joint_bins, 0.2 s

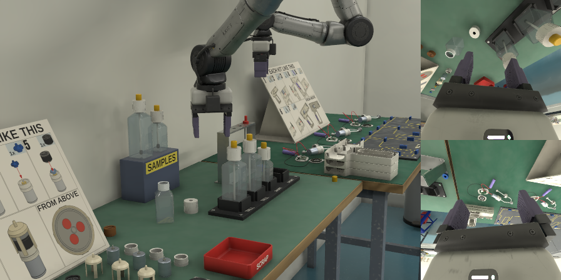R joints -29 10 -15 134 2 -104 18, 196 -193 282, 0 0 -100, 0 -100 0, 94. L joints 9 67 -61 106 47 -52 -31, 277 398 200, 2 -5 -100, -97 -25 0, 62. Torso joints 669. Base. Camera 65 1759 479, 15 -96 -21, -99 -15 -2

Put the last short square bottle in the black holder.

128 128 128 128 128 128 128 255 144 121 131 92 155 128 97 170 128 128 128 128
